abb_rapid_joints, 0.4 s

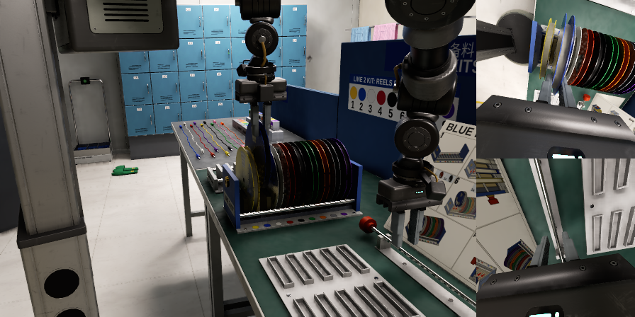R joints 72 42 -120 79 -47 -6 52, 488 -396 51, 0 0 -100, -97 24 0, 26. L joints 96 -21 -115 98 -66 2 105, 353 -80 231, 2 7 -100, 97 -24 0, 14. Torso joints 924. Base. Camera -99 -819 413, 45 85 -28, 88 -47 -3
T_ROB_R: MoveAbsJ [72.2,42.3,-119.6,79.2,-46.7,-5.9,52.0], vmax, fine, tool0;
T_ROB_R: g_MoveTo 26.2;
T_ROB_L: MoveAbsJ [95.7,-21.0,-115.5,98.4,-66.1,2.2,104.6], vmax, fine, tool0;
T_ROB_L: g_MoveTo 14.4;
Set_torso [924.2];
Set_base [0.0,0.0,0.0];

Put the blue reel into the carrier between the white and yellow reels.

T_ROB_R: MoveAbsJ [72.2,42.2,-119.6,79.1,-46.7,-5.8,52.1], vmax, fine, tool0;
T_ROB_L: MoveAbsJ [93.2,-21.2,-117.2,96.5,-65.4,0.5,103.1], vmax, fine, tool0;
T_ROB_L: g_MoveTo 10.6;
